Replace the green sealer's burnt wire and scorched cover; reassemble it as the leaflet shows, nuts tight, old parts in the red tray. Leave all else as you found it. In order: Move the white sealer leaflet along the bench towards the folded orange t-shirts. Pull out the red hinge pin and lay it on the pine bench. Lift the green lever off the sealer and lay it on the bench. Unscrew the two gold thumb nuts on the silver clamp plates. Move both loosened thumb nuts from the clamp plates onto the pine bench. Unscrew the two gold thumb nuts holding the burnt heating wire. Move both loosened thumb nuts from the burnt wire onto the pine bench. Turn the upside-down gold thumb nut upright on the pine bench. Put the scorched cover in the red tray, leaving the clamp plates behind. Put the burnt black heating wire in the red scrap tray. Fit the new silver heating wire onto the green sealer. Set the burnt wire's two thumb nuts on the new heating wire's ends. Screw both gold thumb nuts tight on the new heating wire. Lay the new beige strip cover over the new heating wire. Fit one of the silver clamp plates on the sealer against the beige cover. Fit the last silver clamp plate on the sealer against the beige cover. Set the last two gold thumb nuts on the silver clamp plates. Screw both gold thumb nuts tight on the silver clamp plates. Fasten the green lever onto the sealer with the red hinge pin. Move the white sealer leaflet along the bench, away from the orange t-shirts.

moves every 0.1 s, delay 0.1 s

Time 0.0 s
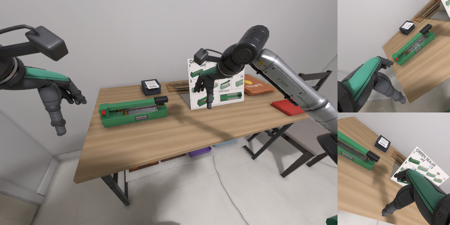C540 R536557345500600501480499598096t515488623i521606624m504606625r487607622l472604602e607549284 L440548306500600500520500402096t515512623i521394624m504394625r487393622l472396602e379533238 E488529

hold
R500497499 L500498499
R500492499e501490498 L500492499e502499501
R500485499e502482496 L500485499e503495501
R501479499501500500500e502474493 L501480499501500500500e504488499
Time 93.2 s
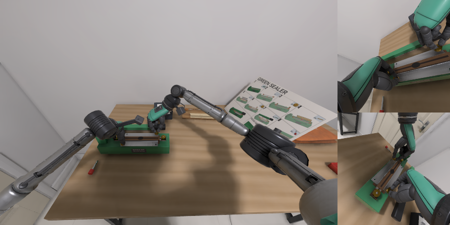C537 R488601350500600501405500470000t515538625i516557626m506544575r490540566l479539559e571565302 L451601333502600501543500410000t517462624i516444626m507456574r490460566l478461559e402581251 E488529

R500505497499483500500 Lt498500500i499499500
Rt499500499 L499504498499496501500
hold
R501504499t500500499i500498500
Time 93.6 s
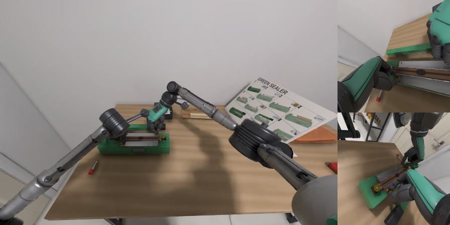C537 R488601350499600501414500448000t514537624i516556626m506544575r490540566l479539559e563562305 L451601333501600501563501422000t515462624i516443626m507456574r490460566l478461559e409583256 E488529

R501503499499500499500t501497500i500502500 Lt500504501i499497500
R501498499499503499500t501491500i499508500 L498498499499502500500t499511501i498490499
R501492499500508499500t501489500i499514499 L498493498499508500500t500516501i498485499
R500490499500518500500t500491500i499514499 L499491499500524500500t500513500i498485499e479491490
R500493499500528500500i500506500 L500494499501539500500t501504499i500495500e469487481
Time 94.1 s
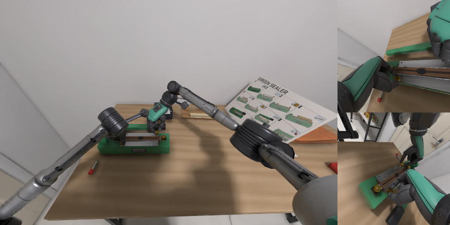C537 R488600349501600500412500453007t515530624i515562625m506544575r490540566l479539559e564562304 L451600332500600500559500419010t514471625i515435625m507456574r490460566l478461559e408583256 E488529

R500496499500533500500 L500497499501548500500i500501501
R500497500500534500500i500498501 L500498499500551499500t500498500
R500497500500530501500 L500497500500552499500i500503500
R500498500500524501500e516499495 L500497501501552499500
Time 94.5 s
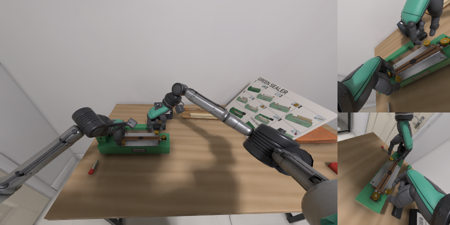C537 R488597349501600500400501495015t515526624i515569625m506544575r490540566l479539559e575564301 L451598332499600500500500400017t515475624i515430626m507456574r490460566l478461559e396577248 E488529

R499499500500514500500 L500497501501552499500
R500500500500506500500 L499498501500552499500
L499498501500552499500
R500500500 L500497501500552499500
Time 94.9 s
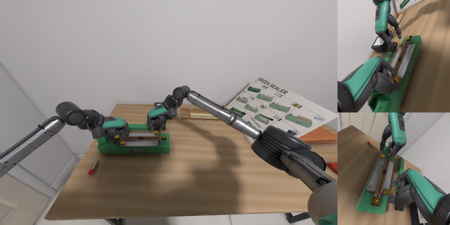C537 R488597349500600500402500519015t515525624i515568626m506544575r490540566l479539559e579564300 L451598332499600500431499427015t515475625i515432625m507456574r490460566l478461559e392572247 E488529

L501497500500551499500
L500498500500549499500
L500499500500540499500
L500499500500528500500
